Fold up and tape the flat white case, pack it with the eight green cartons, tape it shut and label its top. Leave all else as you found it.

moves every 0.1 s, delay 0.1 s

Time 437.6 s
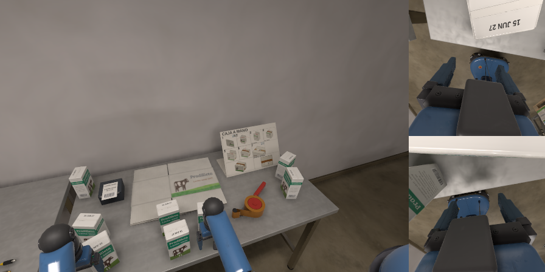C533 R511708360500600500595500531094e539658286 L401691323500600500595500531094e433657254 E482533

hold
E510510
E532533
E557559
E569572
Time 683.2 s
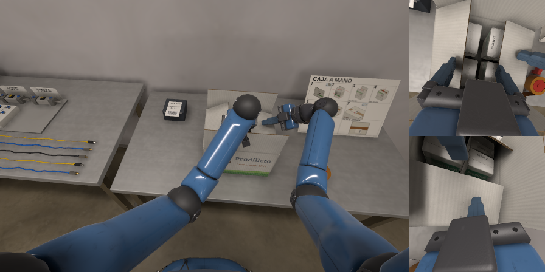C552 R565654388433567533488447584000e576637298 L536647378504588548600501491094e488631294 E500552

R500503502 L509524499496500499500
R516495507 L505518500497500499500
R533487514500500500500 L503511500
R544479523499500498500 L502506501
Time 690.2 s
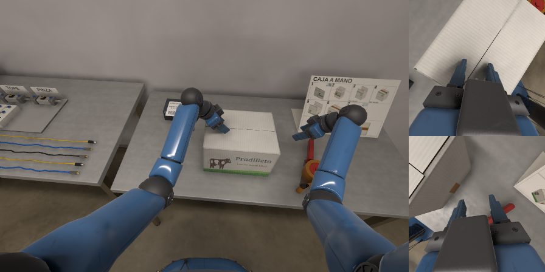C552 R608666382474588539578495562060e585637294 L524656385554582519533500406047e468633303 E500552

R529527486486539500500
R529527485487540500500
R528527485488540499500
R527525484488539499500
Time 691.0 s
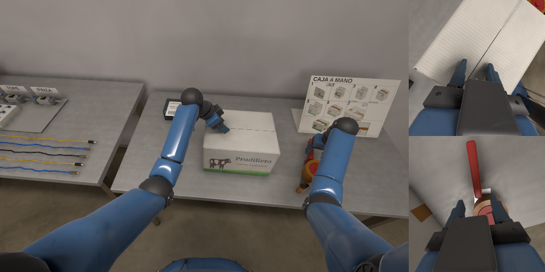C552 R629685370506598518594500465060e585638292 L524656385554582519533500406047e468633303 E500552

hold
hold
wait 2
R500502502
hold
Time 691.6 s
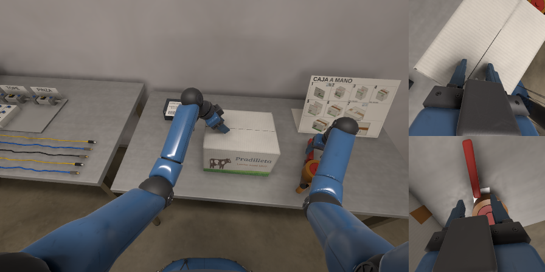C552 R629686370506598517593500464060e585638292 L524656385554582519533500406047e468633303 E500552

R500501502
hold
hold
R500506502
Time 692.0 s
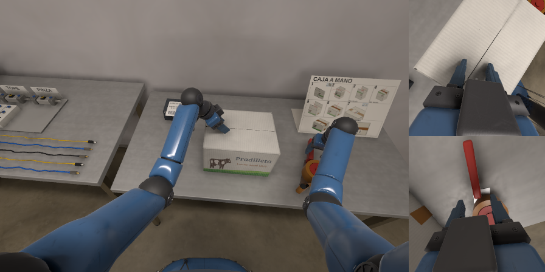C552 R629686370506598517593500464060e585638292 L524656385554582519533500406047e468633303 E500552

R501512503
R502520505
R503527507
R503530508
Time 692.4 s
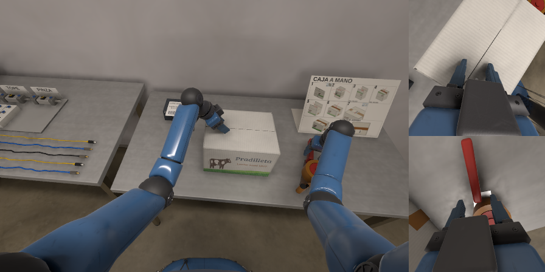C552 R630692371506598517593500464060e585637293 L524656385554582519533500406047e468633303 E500552

R503528507
R503522505
R502515504
R501507503
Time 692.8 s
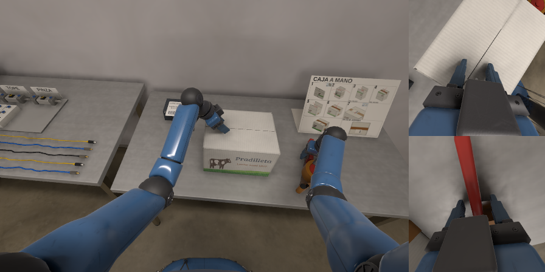C552 R631703374506598517593500464060e587634296 L524656385554582519533500406047e468633303 E500552

hold
hold
R500501500500500500460
R500501500500500500460
R500501501500500500460
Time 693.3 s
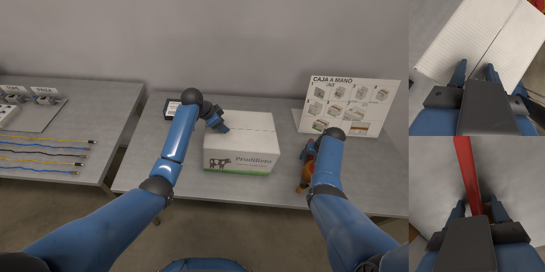C552 R631704374506598517593500464060e587634297 L524656385554582519533500406047e468633303 E500552

hold
R500501501500500500460
R500501501500500500465
hold
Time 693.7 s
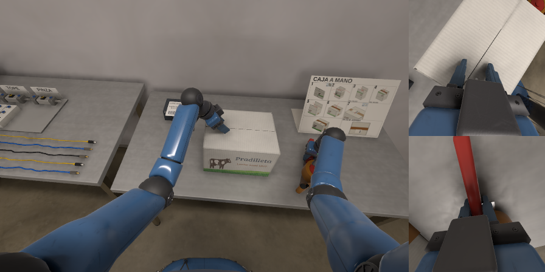C552 R631704374506598517593500464026e587634297 L524656385554582519533500406047e468633303 E500552

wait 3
R500499501
R500495501
R500487501
R500479502501500500500
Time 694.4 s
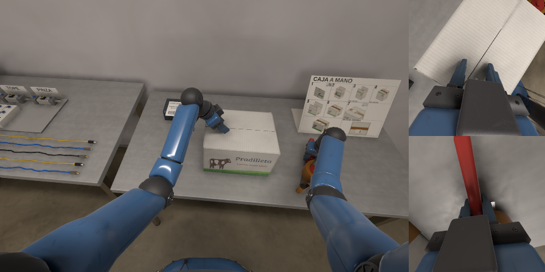C552 R631703374506598518593500464026e587634296 L524656385554582519533500406047e468633303 E500552

R497468505505498499500
R493461508511495499500
R488457512520492499500
R484453516528491498500
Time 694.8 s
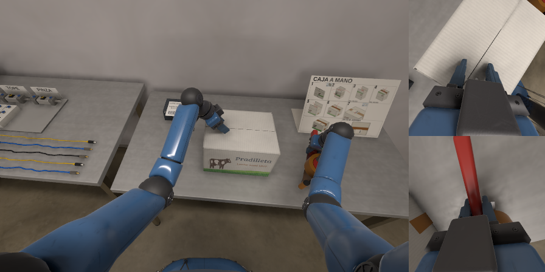C552 R629688377506595532595504469026e585638291 L524656385554582519533500406047e468633303 E500552

R480450516533490496500
R477447515536489494500
R475446512537490492500
R474446510538493492500
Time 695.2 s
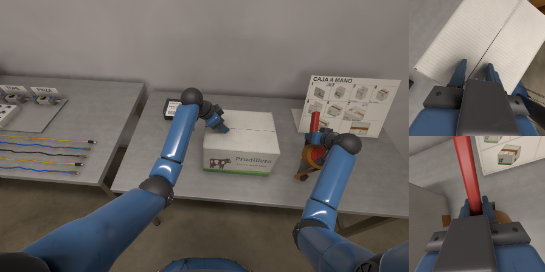C552 R620666383504566575599508488026e577648276 L524656385554582519533500406047e468633303 E500552

R472446507538495492500
R471445503537497491500
R471444500535500491500
R472447499531502493500
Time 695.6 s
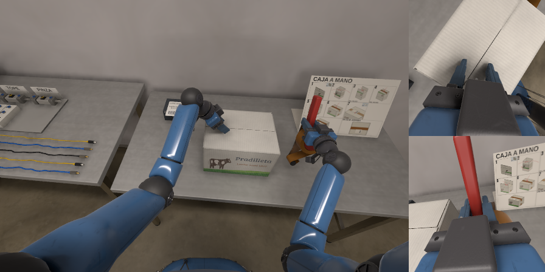C552 R607642385504515599600498497026e567654262 L524656385554582519533500406047e468633303 E500552

R478458498524503495500
R485472498516503497500
R493486499508502498500
hold
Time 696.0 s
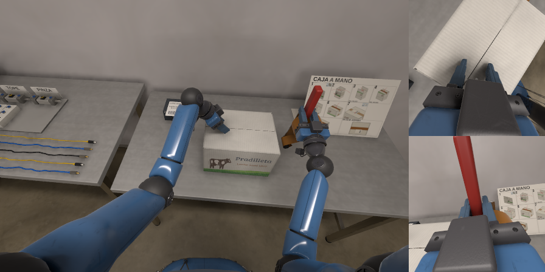C552 R599626384508483598599494491026e562656256 L524656385554582519533500406047e468633303 E500552

hold
hold
hold
R497500502
R492499503
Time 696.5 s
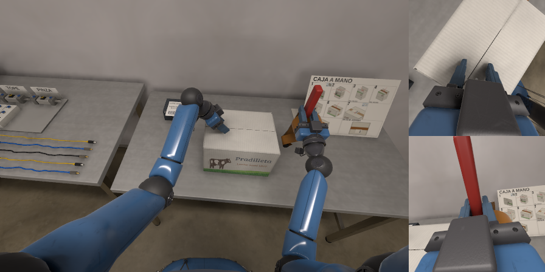C552 R599626383508482598599493491026e562656256 L524656385554582519533500406047e468633303 E500552

R485499504499500500500
R480500504
R480500503
R482498503
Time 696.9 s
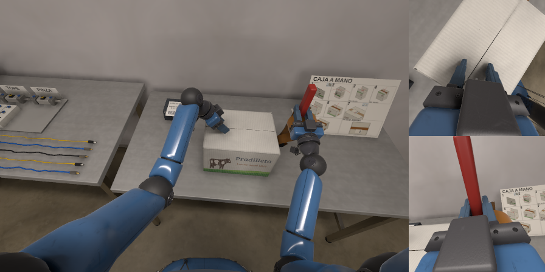C552 R593626385508483598599493491026e560656255 L524656385554582519533500406047e468633303 E500552

R486495503499500499500
R490491502
R494484501500500500500
R496479501501500500500
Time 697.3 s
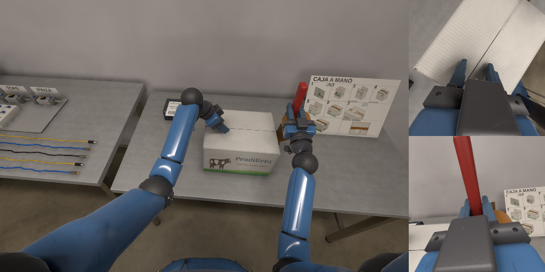C552 R587624385508484598599491490026e559656254 L524656385554582519533500406047e468633303 E500552

R496478502500499500500
R494478502500499499500
R489480502500500497500
R483485503500500493500
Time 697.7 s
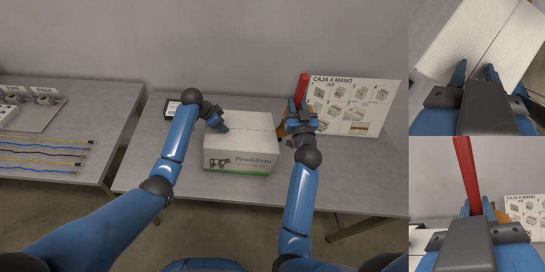C552 R585615385507484598599487491026e560656257 L524656385554582519533500406047e468633303 E500552

R477490504499500491500
R473495504499500491500
R472498504499499490500
R471502504499499490500
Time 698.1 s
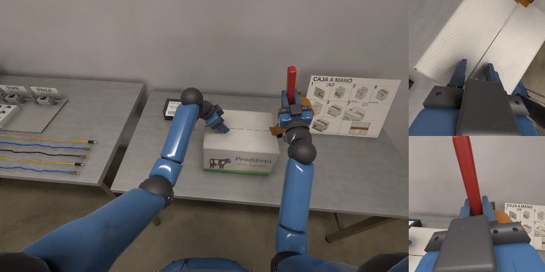C552 R576610386505484599596472490026e559656259 L524656385554582519533500406047e468633303 E500552

R469504504499500491500
R467506504499500491500 L501505501
R466507505499499491500 L501501501
R466509505498499491500 L499494500
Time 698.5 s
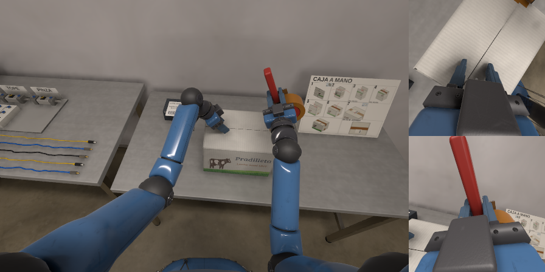C552 R563610387502484599589455491027e557656259 L524656385554582519533500406047e468633303 E500552

R465511505498500491500 L494480495501499497500
R462511504499500491500 L487466488503499494500
R458511503498499492500 L478457480504499492500
R456511503498499493500 L471450475505498490500
